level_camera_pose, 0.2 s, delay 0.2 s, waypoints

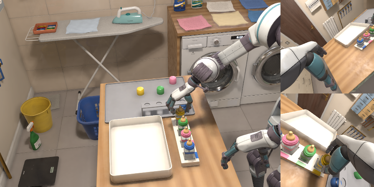R 148 1145 1350, 1 100 2, -100 1 -7, 56, tips 21 20 153, 30 96 154, 5 96 154. L 324 917 770, 0 100 0, 99 0 -13, 119, tips 21 14 152, 30 -130 154, 6 -130 154. Base. Camera 1268, -4 60 80, 100 6 0
R537786587501600502400501493056t500500500i500500500m500500500 L581729442500600500599500487119t500500500i500500500m500500500 B500500500

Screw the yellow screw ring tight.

R538784588500600501441501419058t500499500i500501500m500501500 L581729443500600500599500488119
